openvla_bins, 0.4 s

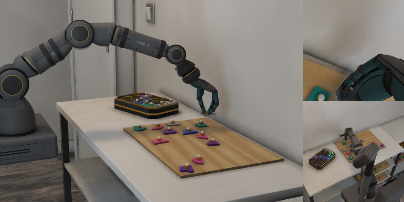R 186 29 1696, 1 97 24, 100 2 -10, 5, tips 13 30 105, 18 48 105, 3 49 106. Base. Camera 513, -1 -97 -24

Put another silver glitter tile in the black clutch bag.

94 107 190 128 30 104 0 128 129 128 127 127 128 128 128 128 128 128 128
